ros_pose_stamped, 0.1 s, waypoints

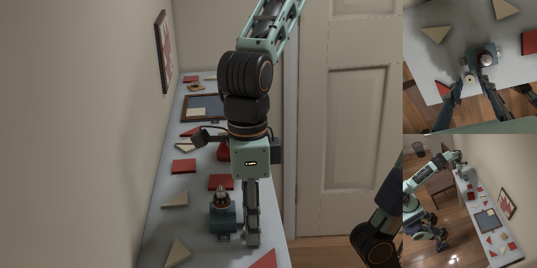R 615 145 26, 0 1 -100, -31 -95 -1, 44. Base. Camera 840 725 518, -22 -87 -44, -95 29 -8
pose: {position: {x: 0.6145, y: 0.1449, z: 0.0257}, orientation: {x: -0.988, y: 0.157, z: 0.000, w: 0.004}}
gripper: {position: 0.0437}
base: {forward: 0.0000, left: 0.0000, turn_left: 0.000}

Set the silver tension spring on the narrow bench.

pose: {position: {x: 0.6141, y: 0.1441, z: 0.0605}, orientation: {x: -0.988, y: 0.152, z: 0.000, w: 0.004}}
base: {forward: 0.0002, left: 0.0000, turn_left: 0.000}
